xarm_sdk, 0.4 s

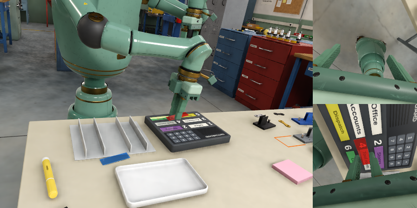R 529 -178 60, -10 -6 -99, 86 -50 -6, 21. L 379 172 226, 0 0 -100, 0 -100 0, 110. Camera 815 -852 381, -44 82 -38, 85 52 14
right.set_servo_cartesian([529.3, -178.0, 59.8, -176.4, 5.8, 60.2])
right.set_gripper_position(162)
left.set_servo_cartesian([379.2, 172.1, 226.1, -179.9, 0.0, 0.0])
left.set_gripper_position(850)

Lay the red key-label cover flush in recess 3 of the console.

right.set_servo_cartesian([560.0, -122.2, 56.2, -176.6, 4.4, 59.9])
right.set_gripper_position(116)
left.set_servo_cartesian([378.9, 171.9, 226.2, -180.0, 0.0, 0.0])
